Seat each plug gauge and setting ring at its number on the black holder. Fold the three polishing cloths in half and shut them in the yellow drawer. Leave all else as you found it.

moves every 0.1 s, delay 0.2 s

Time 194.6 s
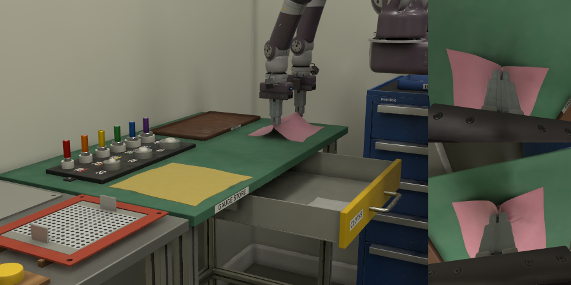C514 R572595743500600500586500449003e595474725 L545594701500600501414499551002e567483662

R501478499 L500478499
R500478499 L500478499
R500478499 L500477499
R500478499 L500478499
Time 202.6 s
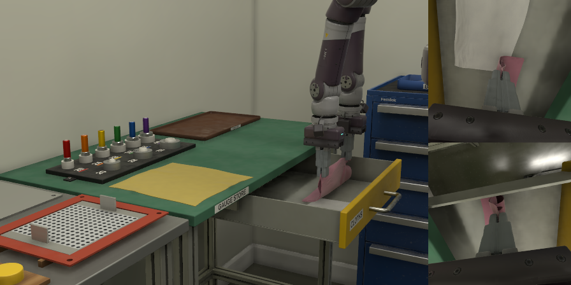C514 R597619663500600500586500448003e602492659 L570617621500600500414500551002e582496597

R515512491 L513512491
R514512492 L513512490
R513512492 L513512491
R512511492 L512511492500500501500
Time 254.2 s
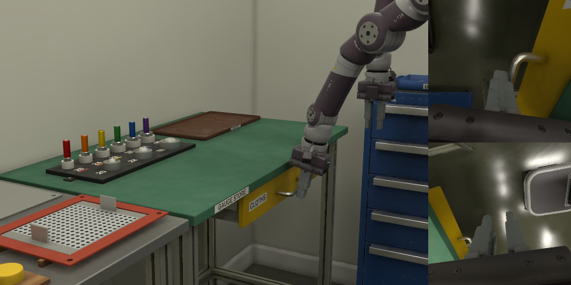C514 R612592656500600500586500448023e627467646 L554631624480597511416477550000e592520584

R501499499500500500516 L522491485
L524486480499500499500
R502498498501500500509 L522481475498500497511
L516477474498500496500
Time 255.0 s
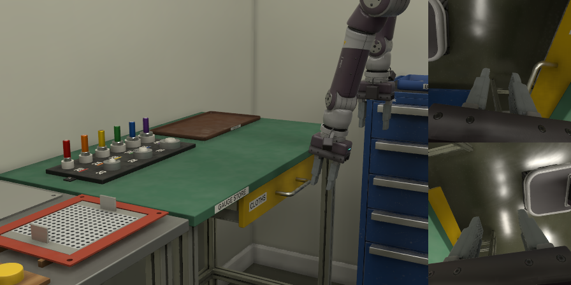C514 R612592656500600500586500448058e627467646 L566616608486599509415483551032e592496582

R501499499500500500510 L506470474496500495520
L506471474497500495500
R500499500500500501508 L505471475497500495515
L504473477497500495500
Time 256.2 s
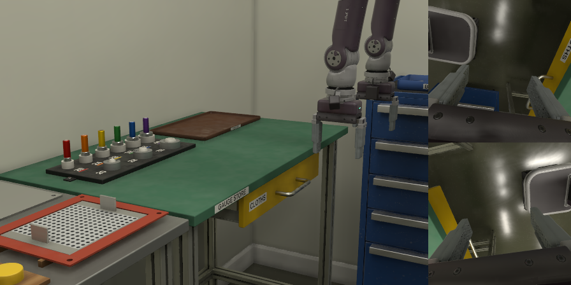C514 R612592656500600500586500449094e627467646 L569593588499600501414499552094e586469573

hold
hold
hold
hold
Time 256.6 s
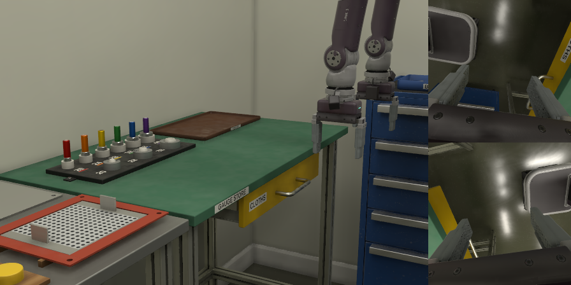C514 R612592656500600500586500449094e627467646 L569593588499600501414499552094e586469573

hold
hold
hold
hold
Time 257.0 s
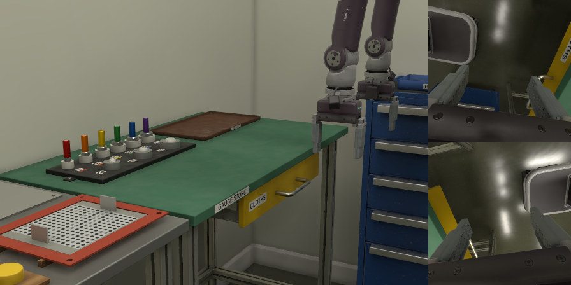C514 R612592656500600500586500449094e627467646 L569593588499600501414499552094e586469573

done
